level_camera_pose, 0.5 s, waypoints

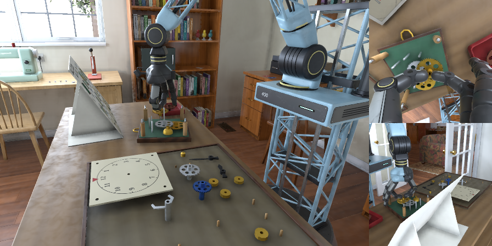R -93 306 914, 1 100 1, 26 -1 96, 5, tips 0 -17 159, 30 94 176, 0 12 160, -30 94 176. Base. Camera 396, 1 38 93, 100 -2 0
R477577479501600501526499596005t500500500i500500500m500500500r500500500 B500500500

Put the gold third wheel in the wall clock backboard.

R477579479501600501526499596000t500506497m500492495
